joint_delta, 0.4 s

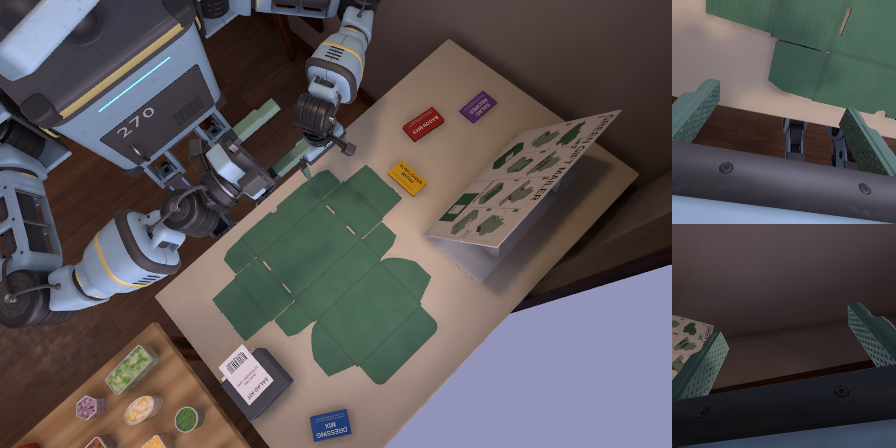R joints 103 25 -78 103 -2 7 -9, 472 124 497, 11 98 18, -18 -16 97, 110. L joints 83 55 -79 124 73 -89 68, 380 232 122, -1 -1 -100, 0 -100 1, 110. Torso joints 468. Base. Camera 808 -20 1049, -28 16 -95, 68 73 -9

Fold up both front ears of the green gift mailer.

R445520493540669253729500 L497499498497498502499500 T502
